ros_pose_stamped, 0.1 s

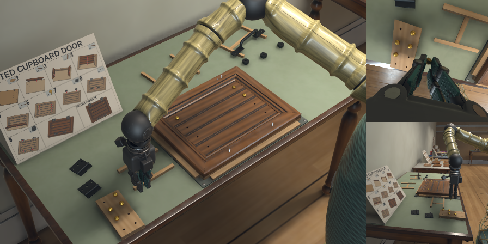R 724 101 103, 0 1 -100, -50 -86 -1, 13. Base. Camera 200 982 1361, 29 -65 -70, -91 -41 1
pose: {position: {x: 0.7239, y: 0.1015, z: 0.1028}, orientation: {x: -0.965, y: 0.261, z: 0.000, w: 0.005}}
gripper: {position: 0.0135}
base: {forward: 0.0000, left: 0.0000, turn_left: 0.000}

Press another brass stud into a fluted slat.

pose: {position: {x: 0.7220, y: 0.0499, z: 0.1036}, orientation: {x: -0.966, y: 0.257, z: 0.003, w: 0.002}}
gripper: {position: 0.0066}
